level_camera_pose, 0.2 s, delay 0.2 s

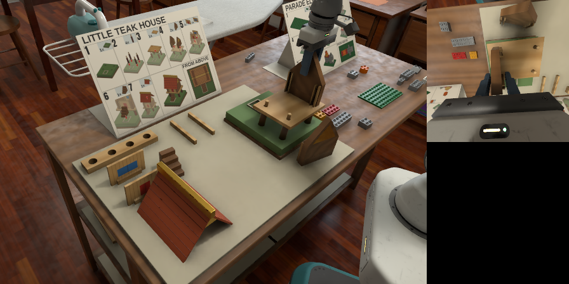R 289 438 833, -1 100 0, -75 -1 -66, 32. Base. Camera 651, 3 66 75, 100 -5 0
R572610458499600500425499434032 B500500500

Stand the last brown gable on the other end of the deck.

R572603458499600500425499434032
